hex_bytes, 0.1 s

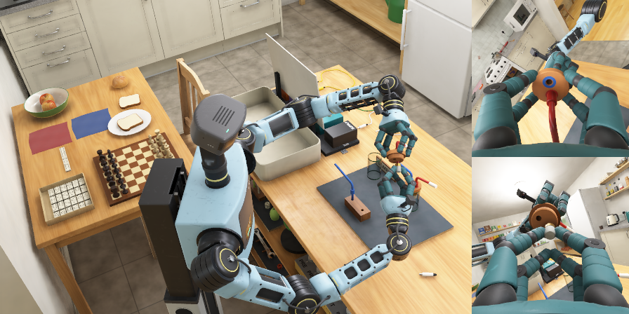R 331 1072 1149, 15 -41 90, 94 34 0, 9, tips 19 -13 130, 19 12 131, -19 5 130, -19 -5 130. L 337 1026 1183, -12 42 -90, -72 59 37, 34, tips 19 25 130, 19 -25 130, -19 -24 130, -19 25 130. Base. Camera 1394, -8 64 77, 99 13 0

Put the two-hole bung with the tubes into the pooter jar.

7FF7E280680480995DFFF80080080080080080080080080080080080080A80680580E80A95CD5F800800800800800800800800800800800800800800800
